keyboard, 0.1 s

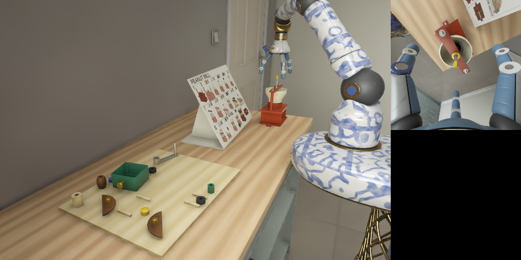R 386 234 1369, 0 100 1, -2 -1 100, 142, tips 0 -82 146, 70 41 147, -71 41 147. Base. Camera 475, -1 35 94, 100 2 0

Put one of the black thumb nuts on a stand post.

> a3 f1 s5 x5 thumb 0 6 0 index -4 -2 0 middle 4 -2 0
